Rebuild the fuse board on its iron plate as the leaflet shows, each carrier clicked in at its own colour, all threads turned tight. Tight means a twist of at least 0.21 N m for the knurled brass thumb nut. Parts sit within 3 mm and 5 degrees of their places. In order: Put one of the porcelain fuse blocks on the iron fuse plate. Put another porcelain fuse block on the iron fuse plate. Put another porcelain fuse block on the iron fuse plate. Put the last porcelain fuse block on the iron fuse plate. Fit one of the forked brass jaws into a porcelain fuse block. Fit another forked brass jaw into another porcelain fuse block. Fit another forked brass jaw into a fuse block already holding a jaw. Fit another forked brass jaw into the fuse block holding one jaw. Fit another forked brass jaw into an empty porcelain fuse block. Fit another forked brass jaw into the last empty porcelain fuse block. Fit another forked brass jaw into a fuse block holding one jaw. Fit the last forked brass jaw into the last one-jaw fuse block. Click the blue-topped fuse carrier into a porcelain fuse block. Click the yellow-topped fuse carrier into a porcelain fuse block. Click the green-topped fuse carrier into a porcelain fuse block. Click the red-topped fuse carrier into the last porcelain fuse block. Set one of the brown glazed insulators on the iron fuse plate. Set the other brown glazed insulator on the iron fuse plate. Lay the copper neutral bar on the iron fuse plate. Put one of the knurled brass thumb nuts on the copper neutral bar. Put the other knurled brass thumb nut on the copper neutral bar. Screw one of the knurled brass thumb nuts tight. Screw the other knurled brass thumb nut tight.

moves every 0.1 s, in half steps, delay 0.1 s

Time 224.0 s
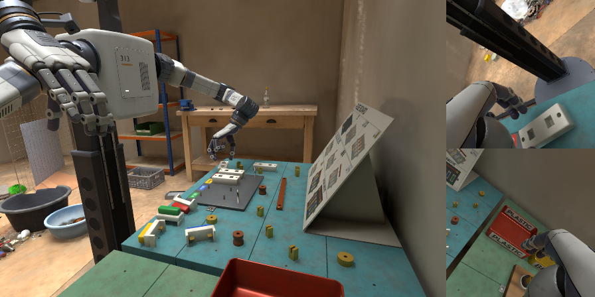C514 R444513343500600500592500461096t515488623i521606624m504606625r487607622l472604602e361520352 L497572487498598479599500489046t515484624i524423626m506422625r490460566l479461559e502511567

hold
hold
hold
L500506500
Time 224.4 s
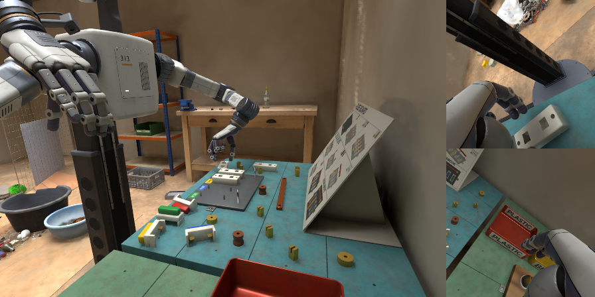C514 R443513342500600500592500461096t515488623i521606624m504606625r487607622l472604602e361520352 L497572488498598479599500488046t515484624i524423626m506422625r490460566l479461559e502511567

L500514500
L500526500502500500500
L500534502
L500530502
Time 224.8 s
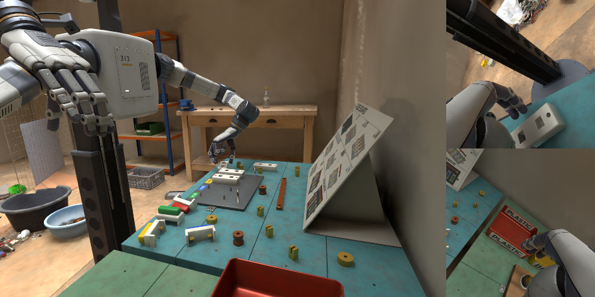C514 R444513342500600500592500461096t515488623i521606624m504606625r487607622l472604602e361520352 L497578488498598480599500488046t515484624i524423626m506422625r490460566l479461559e501513566

L500520500
L500510500
L498504500
hold
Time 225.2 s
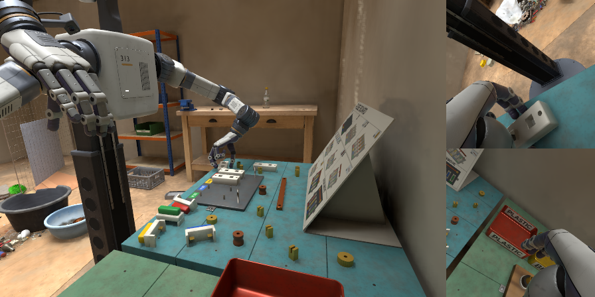C514 R444513342500600500592500461096t515488623i521606624m504606625r487607622l472604602e361520352 L497580488498598480599500488046t515484624i524423626m506422625r490460566l479461559e501514566

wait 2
Lt500495500i500506500m500505500
hold
Lt500495500i500506500m500505500
Lt500496500i500506500m500505500
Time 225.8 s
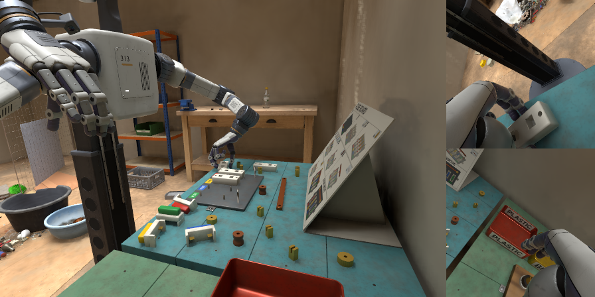C514 R444513342500600500592500461096t515488623i521606624m504606625r487607622l472604602e361520352 L497580488498598480599500488036t515479624i524429626m506427625r490460566l479461559e501514566

Lt500496500i500506500m500505500
Lt500501500i500501500m500505500
Lt500496499i499503499m500501499
L502498500t501488497i499506498m500503498r500499498l500500498
L502486500t501481496i499509498m499506498r500500497
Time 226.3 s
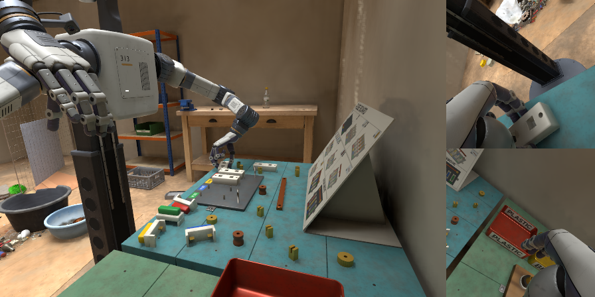C514 R443513342500600500592500461096t515488623i521606624m504606625r487607622l472604602e361520352 L497580488498598480599500488033t515479624i524431626m507431625r490460566l479461559e501514566

L500470498t502482496i499510498m499507498r500500497l501500497
L497448486500492500500m500508498r500500497e508478504
L497434470500480500500m500508497r500500497l501499498
L496446442500460500500r500500497l500500498
